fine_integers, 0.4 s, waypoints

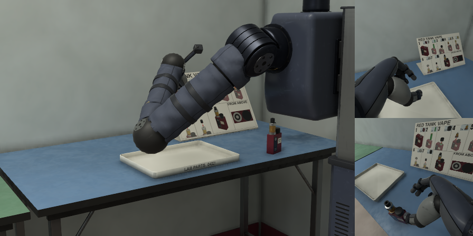R 452 -360 166, -13 70 -70, 98 19 0, 50, tips 15 14 124, 23 80 125, 6 79 125, -10 40 66, -22 39 60. L 528 69 263, 15 -63 -76, -95 11 -29, 15, tips 15 -25 124, 15 -67 126, 6 -43 74, -10 -40 66, -22 -39 60. Base. Camera -810 1141 532, 77 -60 -21, -62 -79 -2
45189,-36001,16634,-15574,-18864,-6595,5015,1456,1417,12394,2330,7956,12541,595,7907,12481,-983,4037,6645,-2151,3907,6002,52794,6866,26328,16945,-21079,8990,1502,1496,-2531,12420,1522,-6724,12560,629,-4343,7420,-985,-4043,6581,-2156,-3910,5957,0,0,0

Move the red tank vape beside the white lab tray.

45264,-35996,10929,-15572,-18869,-6610,5003,1462,1389,12397,2328,7972,12542,592,7922,12484,-985,4042,6650,-2134,3906,6011,52784,6906,20608,16948,-21079,8985,1510,1526,-2600,12499,1504,-6766,12564,623,-4367,7386,-988,-4048,6588,-2136,-3910,5965,0,0,0
